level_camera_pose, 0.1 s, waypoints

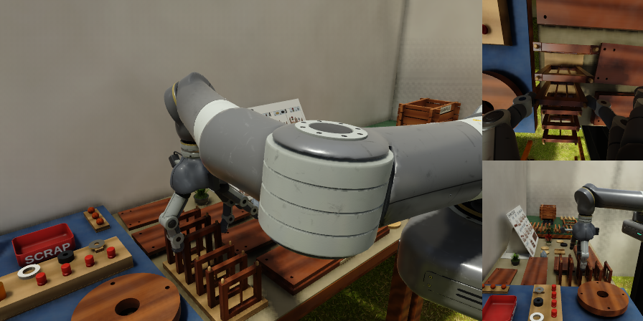R -91 399 641, 0 100 0, 79 0 61, 87, tips 0 -59 176, 30 124 157, 0 51 178, -30 124 157. Base. Camera 524, -1 35 94, 100 3 0
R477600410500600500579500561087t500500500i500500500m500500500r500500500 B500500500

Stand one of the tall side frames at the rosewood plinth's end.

R477600410500600500579500561071t500524498i500492507m500464493r500492507
